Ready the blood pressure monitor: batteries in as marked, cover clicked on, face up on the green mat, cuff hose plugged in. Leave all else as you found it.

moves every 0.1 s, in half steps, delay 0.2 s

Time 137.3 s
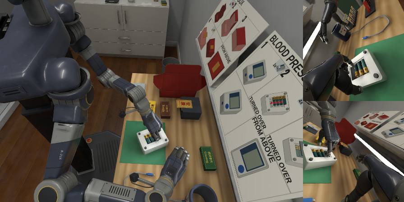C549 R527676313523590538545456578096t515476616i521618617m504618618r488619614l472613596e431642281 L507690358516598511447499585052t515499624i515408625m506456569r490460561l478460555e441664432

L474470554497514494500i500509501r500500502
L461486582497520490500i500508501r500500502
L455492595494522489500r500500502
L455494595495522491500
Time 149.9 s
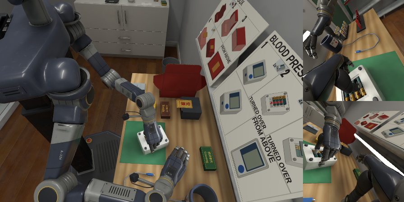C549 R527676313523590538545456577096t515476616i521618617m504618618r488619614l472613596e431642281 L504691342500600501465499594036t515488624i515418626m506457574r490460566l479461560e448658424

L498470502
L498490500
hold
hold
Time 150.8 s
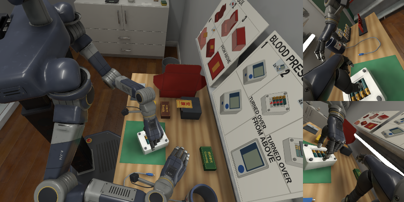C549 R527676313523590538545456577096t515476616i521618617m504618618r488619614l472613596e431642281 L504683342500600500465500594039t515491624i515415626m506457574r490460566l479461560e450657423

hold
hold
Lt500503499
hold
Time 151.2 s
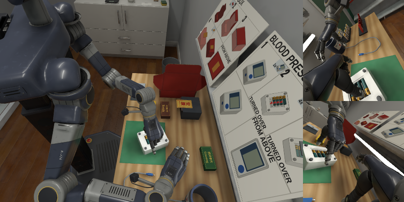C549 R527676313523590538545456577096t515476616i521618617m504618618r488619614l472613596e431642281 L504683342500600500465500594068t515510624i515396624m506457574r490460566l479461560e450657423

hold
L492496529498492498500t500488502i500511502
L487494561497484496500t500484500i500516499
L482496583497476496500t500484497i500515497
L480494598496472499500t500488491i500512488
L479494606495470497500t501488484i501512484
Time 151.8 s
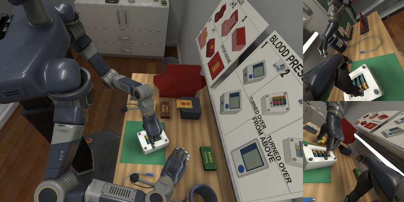C549 R528676313522590538545456577096t515476616i521618617m504618618r488619614l472613596e431642281 L503683348501600499459501591056t515502624i515406625m506457574r490460566l479461560e446660427

L479496606497470496500t501490486i501510487
L479496606498470498500t501488491i501510494
L477498606498470498500t501489497i501509499
L479502606498468498500t501488499i501511500
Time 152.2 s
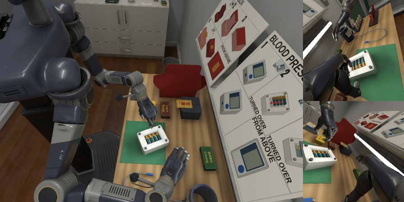C549 R527676313522590538545456577096t515476616i521618617m504618618r488619614l472613596e431642281 L499681371505600496440506580030t516485609i516423609m506457574r490460566l479461560e430669437

L479506606498470500500t501492500i501505500
L479510606500470502500t500499500i500500499
L479512606502470502500t500504500i501503499m500500499r500500499l500500499
L481514606502472502500t500503500i500502500m500500501r500499500l501500500
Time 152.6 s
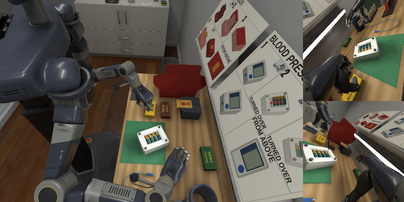C549 R527676313523590538545456577096t515476616i521618617m504618618r488619614l472613596e431642281 L495682394507600494423509563012t517472606i517434608m506457574r490460566l479461560e411672440

L481518604501472504500t501497500l501500500
L480522602501470504500r500500501l500500501
L480524602503472504500t500499499i500502499m500499500l499500500
L480526602503472506500t500498499i501504499m500499498r500500498l500500498
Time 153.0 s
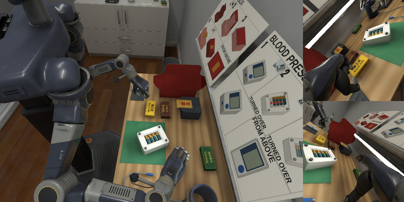C549 R527676313523590538545456577096t515476616i521618617m504618618r488619614l472613596e431642281 L491685417506600496410507544013t517474607i518435608m506457574r490459566l479461559e398671439

L480526602503472506500t500500499i500501500m500499500r500500499l500500499
L480526600503472506500t500497499i500502499m500500499r500500499
L481526594503474506500t500500501i499498501m500500501r500500501l500500501
L486530569503478504500t500500501
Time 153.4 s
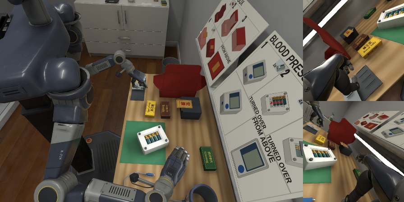C549 R527676313523590538545456577096t515476616i521618617m504618618r488619614l472613596e432642281 L487691440503600498403503523009t518471606i518438607m506456573r490460565l479461558e392670435

L492532542502482502500
L495522519502490500500
hold
hold
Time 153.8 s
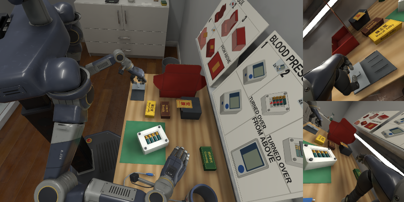C549 R527676313523590538545456577096t515476616i521618617m504618618r488619614l472613596e432642281 L484697456500600500400500506009t518470606i518436608m506456574r490460566l478461559e391670433

hold
hold
L500512502
L502524502498498500500
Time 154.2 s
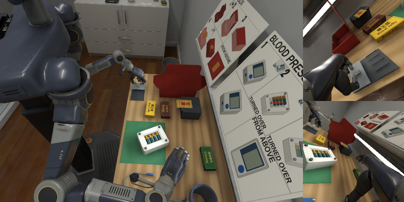C549 R527676313523590538545456577096t515476616i521618617m504618618r488619614l472613596e432642281 L484698456500600501400500505009t518470606i518436608m506456574r490460566l478461559e390670432

L502524502
L500518502500500500500
L498510500
hold
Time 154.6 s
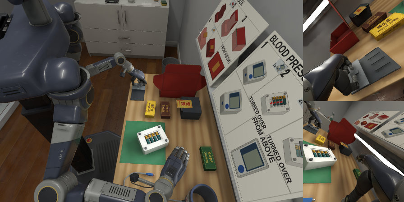C549 R527676313523590538545456577096t515476616i521618617m504618618r488619614l472613596e432642281 L485703457500600500400500504009t518470606i518436608m506456574r490460566l478461559e390669432

hold
Lt500495500i501504500
hold
Li500504501
Lt500502500i500504501
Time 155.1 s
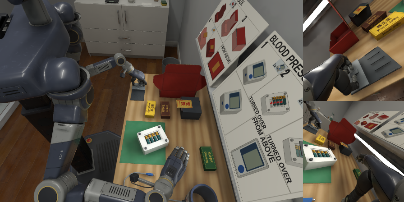C549 R527676313523590538545456577096t515476616i521618617m504618618r488619614l472613596e432642281 L485703456500600500400500504006t517468606i518438607m506456574r490460566l478461559e389669432

Li500504501
Li500505500
Li500505500
Li500504500
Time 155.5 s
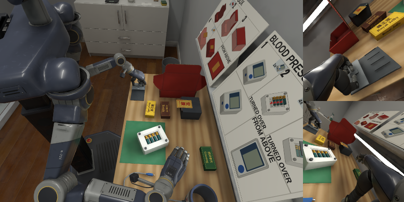C549 R527676313523590538545456577096t515476616i521618617m504618618r488619614l472613596e432642281 L485703456500600500400500504005t517469606i518443608m506456574r490460566l478461559e389669432

Lt500498499i500500499
Lt500495498i500501498m500500498r500500498l500500498
Lt501495498i501502498m500500497r500500497l501500497
Li501504499m500500497
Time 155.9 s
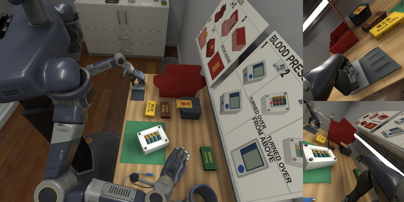C549 R527676313523590538545456577096t515476616i521618617m504618618r488619614l472613596e432642281 L485703456500600500400500504003t517469606i519445607m506456574r490460566l478461559e389669432

L498500502m500500497r500500497l501499497
L498494500m500500497r500500497
L498486500
L498476502t499498498i500505497m500500497r500500497l500500498
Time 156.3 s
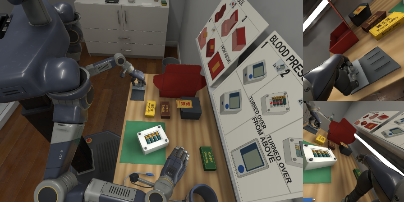C549 R527676313523590538545456577096t515476616i521618617m504618618r488619614l472613596e432642281 L485703456500600500400500504002t518467606i519444608m506456570r490460562l479460556e389669432

L500466498
L501454492500498500500m500500497r500499497l500500498
L506456469500494500500
L513470434500490500500m500500497l500499498
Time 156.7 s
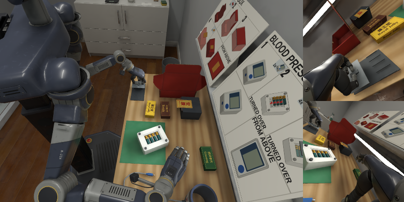C549 R527676313523590538545456577096t515476616i521618617m504618618r488619614l472613596e432642280 L485697456500600500400500504002t518467606i519444608m506456567r490460559l479460553e391670433

L517482411500490500500r499499499
L520486404500490500500
L522488404500488500500m500499499r500499499l500499499
L520488404498488500500
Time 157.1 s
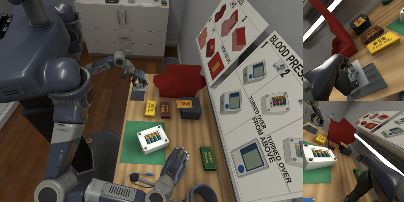C549 R527676313523590538545456577096t515476616i521618617m504618618r488619614l472613596e432642280 L488691443500600500400500498002t518467606i519444608m507456564r490459557l478459551e391670435

L520490404498488498500
L520492404500490498500
L520492404498490500500
L520494404498488500500
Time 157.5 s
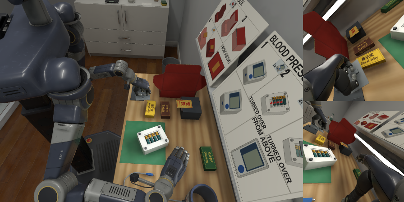C549 R527676313523590538545456578096t515476616i521618617m504618618r488619614l472613596e432642280 L493689418500600500401500488002t518467606i519444608m506455563r490458556l478458551e400672440

L520496404500488500500
L520496404500488500500
L520498404498490500500
L520500404498490500500
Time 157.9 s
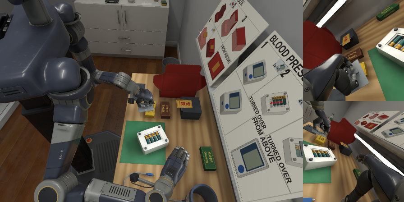C549 R527676313523590538545456578096t515476616i521618617m504618618r488619614l472613596e431642281 L498688396500600501402500479002t518467606i519444608m506455563r490458556l478458551e418671440

L519500404498488500500
L519500404498488500500
L520502404498490498500
L521502406500490498500
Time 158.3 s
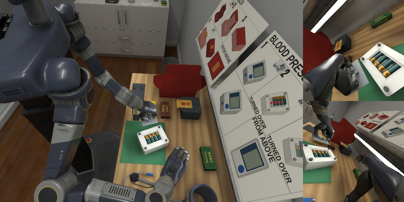C549 R527676313523590538545456578096t515476616i521618617m504618618r488619614l472613596e431642281 L503688375500600500404500471002t518467606i519444608m506455563r490458556l478458551e436666431

L515506423500490500500
L509516450498492500500
L503518475
L499510494
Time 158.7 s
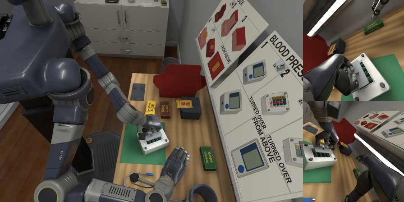C549 R527676313523590538545456577096t515476616i521618617m504618618r488619614l472613596e431642281 L507690356500600501407500463002t518467606i519444608m506455563r490458556l478458551e446657415

hold
L498498502
hold
hold
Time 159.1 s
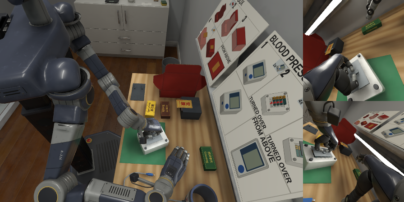C549 R527676313523590538545456578096t515476616i521618617m504618618r488619614l472613596e431642281 L508692354500600500407500462002t518467606i519444608m506455563r490458556l478458551e447655413

L499506504497500494500
L497512507496502488500
L497510507497502492500
L498506502
L498508500
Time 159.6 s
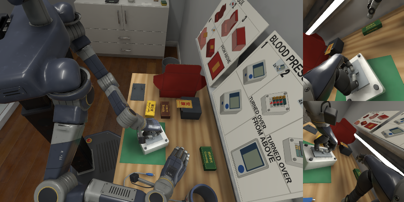C549 R527676313522590538545456577096t515476616i521618617m504618618r488619614l472613596e431642281 L508693354504600498407503463002t518467606i519444608m506455563r490458556l478458551e445657415

L498508500
L498506500
L498508502t499499499r499499500
L498510502
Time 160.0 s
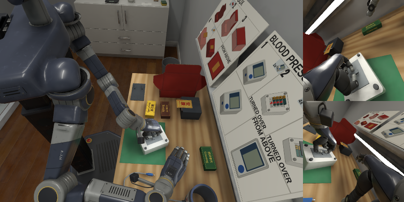C549 R527676313523590538545456577096t515476616i521618617m504618618r488619614l472613596e431642281 L508695354505600498407503463002t518467606i519444608m506455563r490458556l478458551e445658415

L498510502
L498510502
hold
L498504502
L498500502
L498496502
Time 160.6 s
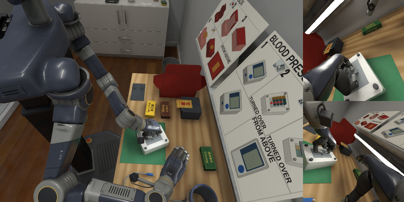C549 R527676313523590538545456578096t515476616i521618617m504618618r488619614l472613596e431642281 L508695354505600497407504463002t517467606i519444607m506455563r490457556l478458551e445658415

L498494502i502507497
hold
L498494500
hold
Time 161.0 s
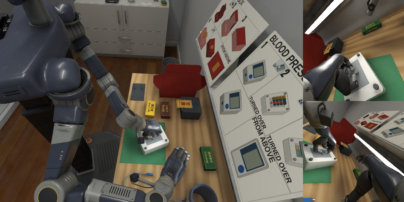C549 R528676313522590538545456577096t515476616i521618617m504618618r488619614l472613596e431642281 L508695354504600498407503463002t517467606i519444608m506455563r490457556l478458551e445658415

hold
hold
Ri499499501m500494501r500499501
Rt500504503i497495504m500472501r499481505l500497502
Rt501508505i495491506m501438483r500442495l502466511
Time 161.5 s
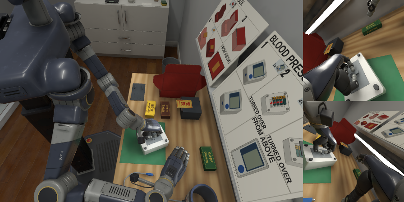C549 R527676313523590538545456578096t515476616i521618617m504618618r488619614l472613596e431642281 L508695354505600498407503463002t517467607i520445608m506455563r490457556l478458551e445658415

Rt502511506i495489506m502436462r502428468l505435495
Rt501509504m501460458r503447450l506435464
Rt499505502m501487477r502479463l504464455
Rm500498493l501492470
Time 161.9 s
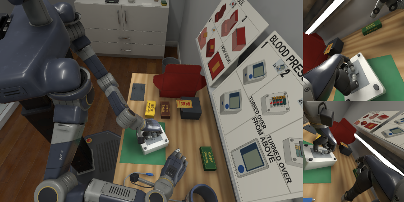C549 R527676313522590538545456577086t516483621i517610622m505557602r488560608l474574607e431642281 L508695354505600497407503463002t517467607i520445608m506455563r490457556l478458551e445658415

Rm500499496l500500489
Rr500501495
Rt500509501i500496501 Lt500498499i500504497
Rt500515501i500488501 Lt500499500i500501499
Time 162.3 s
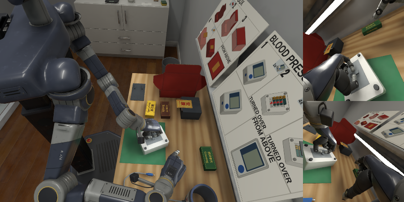C549 R527676313523590538545456577071t516488623i515604624m506544576r490539571l478539561e431642281 L508695354505600497407503463002t517467607i520445608m506455563r490457556l478458551e445658415

Rt500508501i500488501 L496494503t500501500i500499500
Rt499506500 L496492503t500503501i500498500
R498500500t500506500i500501500m500500499r500500499l501501499 L498488502t500505501i500496500
Rt500512500i500497500m500500497r500500497l501501498 L499468504501506494500t499508499i499489500m500501503r500501502l500501502
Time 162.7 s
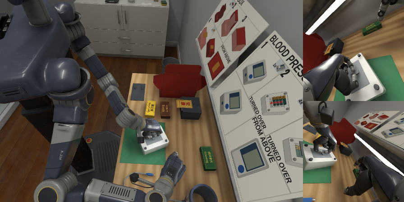C549 R527676313523590538545456577053t516500624i515592626m506544575r490540567l478538560e431642281 L508694354505600497407503463002t517467607i520444608m506455563r490457556l478458551e445658415

R497500505t500502500i500499499m500499500r500500499l501500500 L499452508503516490500t499513500i498482500m500501506r501503504l500501503
R496502515506494497500t500503501i500495500m500500499r500500499l500500499 L500460516503532479500t497515506i496479504m500500506r500502506l501502506
R498504527512488496500t500496500i500501500m500500502r500500501l500500501 L501474524504546469500t499511504m500500506r500501503l500501504
R500508540516484496500t500497500r500500501 L502482528503552465500m500500505r500500502l500500502
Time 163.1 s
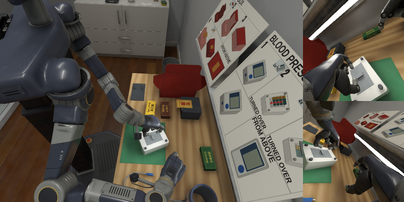C549 R527677313523589539545455577044t515507624i515589626m506543573r490540565l479539559e431643281 L509686355511599498405510472022t516479608i519429608m506456567r490459559l478459553e445658417

R499512549519482493500 L502484530501554465500t500502499m500501504r500500502l500500502
R500516553521478493500 L502488530499554466500i499500500
R500518557523476493500 L500494528495552466500r500500502
R500516553521480493500 L500498526491546469500m500500501r500500502l501500502
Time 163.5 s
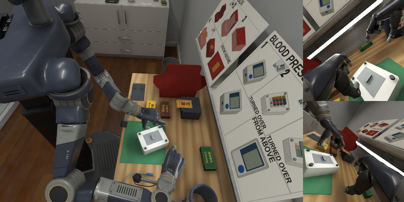C549 R528678321521584551535445576047t515504625i515590626m506544575r490540566l479539560e436647284 L510683360531595492405531506035t515487611i516419612m506456573r490460562l478460556e434667433

R500514544519482493500 L499502524488540475500r500500502
R499512538517484493500 L499502524489536479500r500500502
R498510529512490496500 L501500520491528481500l500501501
R497508519506494497500 L502500516492520485500
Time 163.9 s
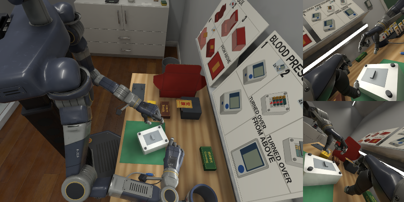C549 R528682334515572568517430570048t515504625i515590626m506544575r490540566l479539560e444651288 L511682366545584471424554537035t515488611i515419612m506457574r490460565l479460559e414672442

R496506517504494497500 L500504512494518489500
R496506517504494499500 L500504512495518491500
R496506517504496499500 L500502514495518491500
R497508519504496497500 L500506512494520489500
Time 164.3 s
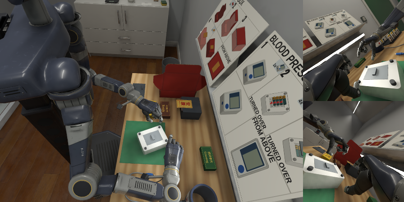C549 R528684339512568573512426567048t515504625i515590626m506544575r490540566l479539560e448653290 L512682369548577459437563545035t515488611i515419612m506457574r490460566l478461560e407672442

R495510519504496497500 L501512510492522487500
R492512517 L501518510490524485500
R492514517502498500500 L504518512490524485500
R493514519502498500500 L503524506492520489500
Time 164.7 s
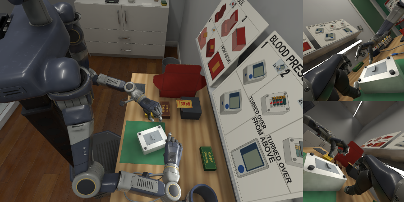C549 R527686343511565575509424565048t515504625i515590626m506544575r490540566l479539560e450654292 L513684371547571447450571550035t515488611i515419612m506457574r490460566l478461560e407672443

R493516519 L504536497495512493500
R492512513 L501532494497506496500
R495504507 L500514498
hold
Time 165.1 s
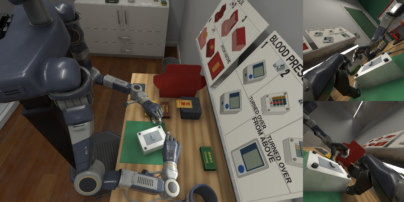C549 R526690347510564576509424564048t515504625i515590626m506544575r490540566l479539560e450656294 L514691371545564438462576552035t515488611i515419612m506457574r490460566l478461560e412672445

hold
Lt500501501i500499501
R498498500500502500500 L498496498498502498500t500505508i500492512
R498496500500506500500 L499494496495502497500t498509513i500490513
R498496502500508498500 L499494496495502497500t498507511
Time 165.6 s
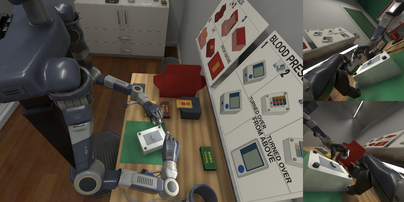C549 R526690347510564576509424564048t515504625i515590626m506544575r490540566l479539560e450657295 L514692371545564438462577552035t515488611i515419612m506457574r490460566l478461560e413672445

R496498503500508498500 L497494496497502496500t501503505
R496498503500508500500 L498494498497502496500t503501502
R498498500500506500500 L500494498496502499500t503502500
Lt501502500
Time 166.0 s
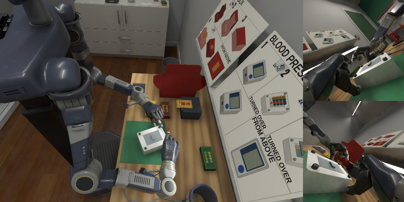C549 R526690347515564575512423563048t515504625i515590626m506544575r490540566l479539560e446658296 L514691370545562435465579551049t514496624i515408625m506457574r490460566l478461560e414671445

L498498500t499501499
L498498500500500498500t498500500
Lt499500500
hold
